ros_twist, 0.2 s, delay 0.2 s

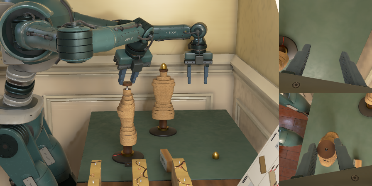R 345 -143 278, -20 49 -85, 92 38 0, 33. L 639 211 181, 0 0 -100, 100 -3 0, 55. Base. Camera 330 -1601 644, 4 96 -27, 100 -4 0

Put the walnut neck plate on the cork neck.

right_twist: {linear: {x: 0.000, y: 0.000, z: -0.035}, angular: {x: 0.00, y: 0.00, z: 0.00}}
right_gripper: {position: 0.030}
left_twist: {linear: {x: 0.000, y: 0.000, z: 0.000}, angular: {x: 0.00, y: 0.00, z: 0.00}}
left_gripper: {position: 0.055}
cmd_vel: {linear: {x: 0.000, y: 0.000}, angular: {z: 0.00}}
